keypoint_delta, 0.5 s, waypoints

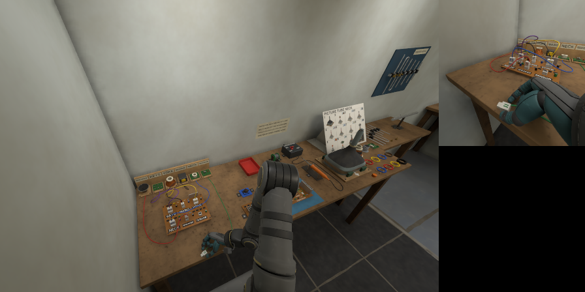R -56 772 321, -54 74 -41, -58 2 81, 12, tips 13 22 105, 13 57 105, 5 36 62. Base. Camera 1544, 0 59 81, 100 0 0

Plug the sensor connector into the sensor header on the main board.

R500500500493501511507500491t500508500i500493500m500500500 B500500500
